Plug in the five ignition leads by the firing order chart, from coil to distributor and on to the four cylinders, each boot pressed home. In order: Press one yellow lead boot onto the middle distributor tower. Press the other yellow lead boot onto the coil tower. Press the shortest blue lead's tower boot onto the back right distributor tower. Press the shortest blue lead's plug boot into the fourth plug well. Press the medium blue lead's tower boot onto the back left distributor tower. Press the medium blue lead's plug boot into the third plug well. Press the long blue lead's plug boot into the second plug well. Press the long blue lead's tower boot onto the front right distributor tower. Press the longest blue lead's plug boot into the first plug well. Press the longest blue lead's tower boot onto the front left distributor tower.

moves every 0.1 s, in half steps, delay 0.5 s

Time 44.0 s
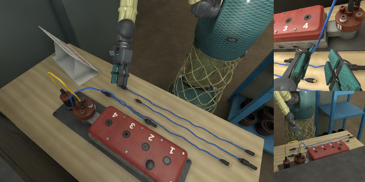C555 R486636361485577438440543568035e514513487

R531520476512530480500
R537516471512530482500
R541514471512530482500
R539516471512530482500
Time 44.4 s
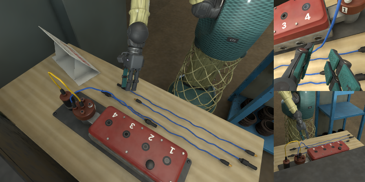C555 R497637356483585450459540582035e520509475

R531518470510530483500
R527522469508532483500
R528522466508532483500
R530522466506532483500
